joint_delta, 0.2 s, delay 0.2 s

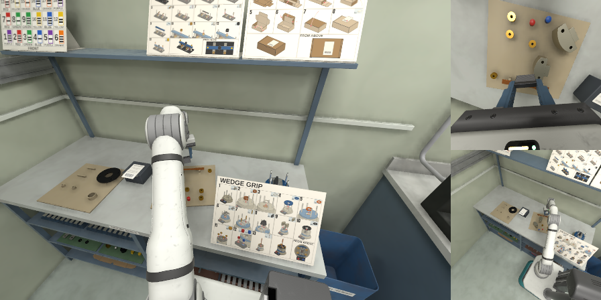R joints 68 48 68 0 64 -10, 315 -622 193, 0 0 -100, 84 54 0, 40. Torso joints 592. Base. Head -77 36. Camera -57 64 780, 18 -79 -59, -98 -22 0

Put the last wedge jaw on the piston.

R607453585499467691491 B500500500
